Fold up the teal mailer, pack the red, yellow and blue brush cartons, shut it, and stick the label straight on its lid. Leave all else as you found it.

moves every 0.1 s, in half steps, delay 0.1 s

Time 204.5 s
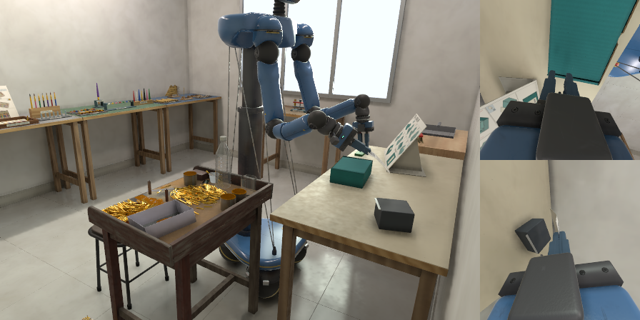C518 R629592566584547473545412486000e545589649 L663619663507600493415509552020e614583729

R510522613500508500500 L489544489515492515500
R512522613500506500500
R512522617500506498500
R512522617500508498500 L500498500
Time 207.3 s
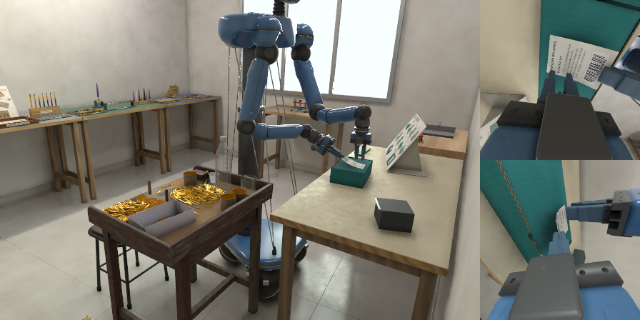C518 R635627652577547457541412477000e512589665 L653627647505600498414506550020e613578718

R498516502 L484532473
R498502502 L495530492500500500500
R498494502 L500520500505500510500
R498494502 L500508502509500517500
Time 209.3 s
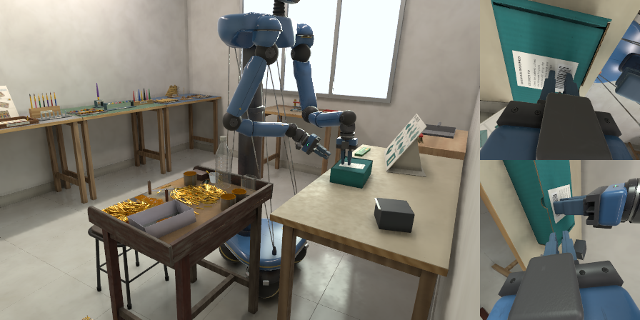C518 R614623648577547457541412477012e491581663 L639630651506600496414507550020e605584726

R448466440500500500540 L508430529498500496540
R457474455498500500540 L511458539496500494540
R465478460498500500540 L517472543496500494540
R474482466500500500538 L521474552496500494540
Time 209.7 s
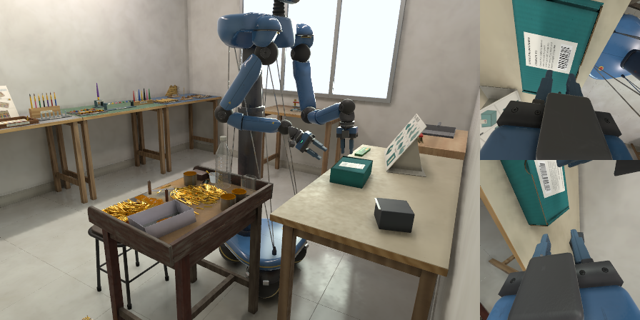C518 R604616637577547457541412477057e483575683 L641619658511599494414512550045e604586731

R487488481 L529476570495500490535
R498496494498500500500 L532478586495500488500
L532478592495500488500
R498500500 L527480578495500490500
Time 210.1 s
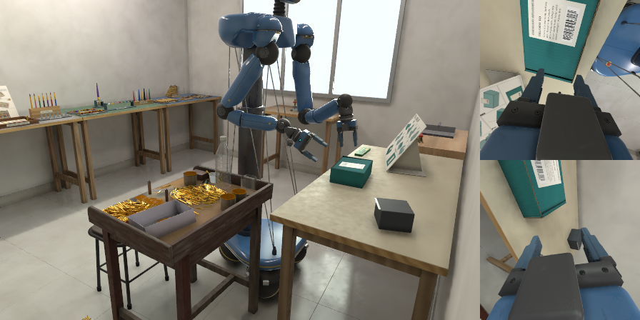C518 R603615635577547457541412477080e484574689 L648614676519598489415522549072e601590745

L515490541
L505498510
hold
hold
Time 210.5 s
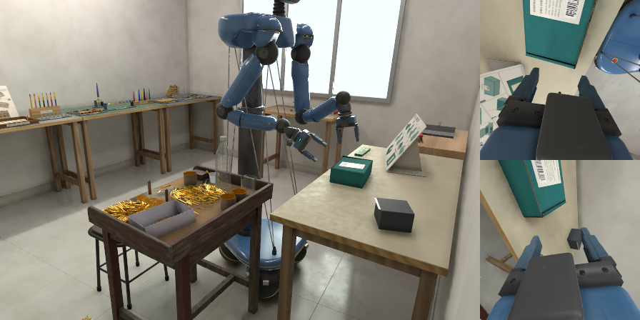C518 R602615635577547457541412477080e484574689 L650612681521597488416524549080e599591749

hold
hold
hold
hold
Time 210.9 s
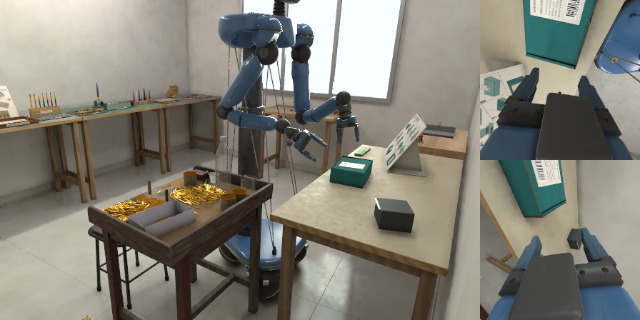C518 R602615635577547457541412477080e484574689 L650612681521597488416524549080e599591749

hold
hold
hold
hold
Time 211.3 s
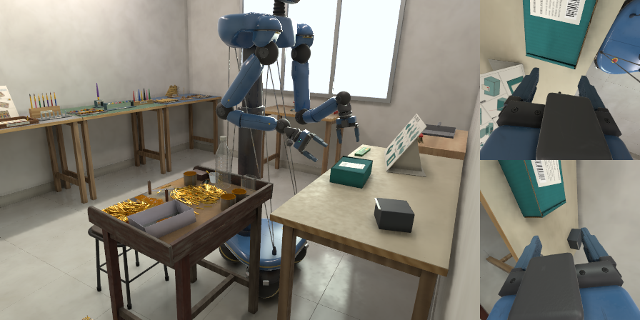C518 R603615635577547457541412477080e484574689 L650612681521597488416524549080e599591748

hold
hold
hold
hold
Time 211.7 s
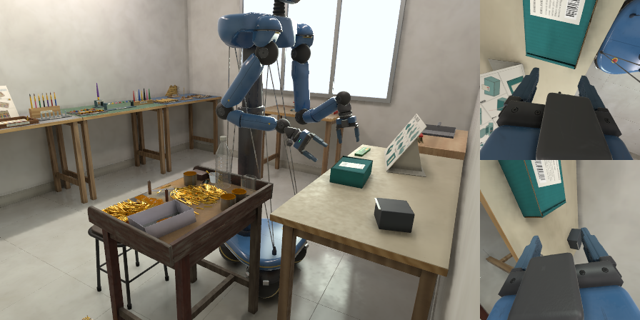C518 R603615635577547457541412477080e484574689 L650612681521597488416524549080e599591748

hold
hold
hold
hold
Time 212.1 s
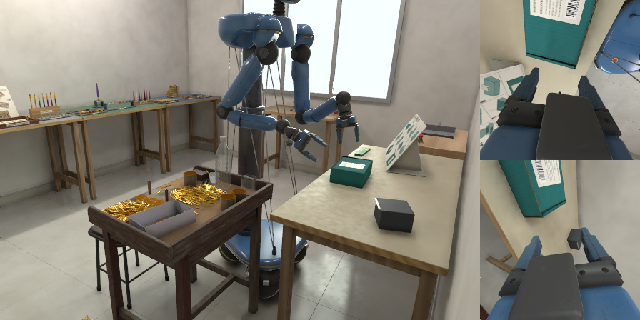C518 R603615635577547457541412477080e484574689 L650612681521597488416524549080e599591748

done
